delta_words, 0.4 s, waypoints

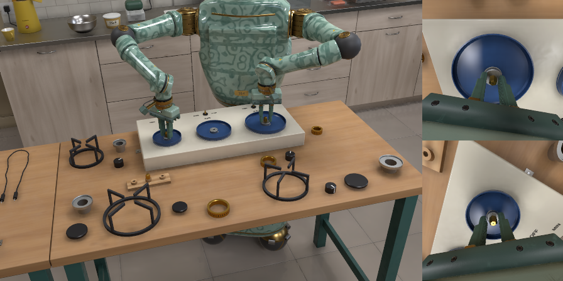R -200 860 1429, -1 100 1, -80 -1 60, 24. L 183 861 1522, 0 100 0, -100 0 -1, 24. Base. Camera 947, -2 53 85, 100 4 0

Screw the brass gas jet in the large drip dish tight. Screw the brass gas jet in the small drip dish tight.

R right 0 ccw 2 L down 1 tipaway 0 close 24 B500500500
